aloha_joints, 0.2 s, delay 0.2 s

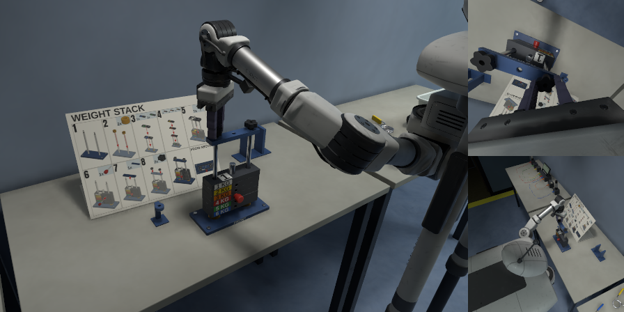R joints -96 108 71 82 74 110 153, 567 420 283, 1 0 -100, -56 83 -1, 33. Torso joints 622. Base. Camera -93 843 652, 70 -52 -49, -57 -82 4
[-1.677, 1.879, 1.240, 1.438, 1.288, 1.911, 2.679, 0.30, 0.622, 0.000, 0.000, 0.000]

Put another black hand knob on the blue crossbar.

[-1.677, 1.867, 1.237, 1.444, 1.299, 1.921, 2.789, 0.45, 0.621, 0.000, 0.000, 0.000]
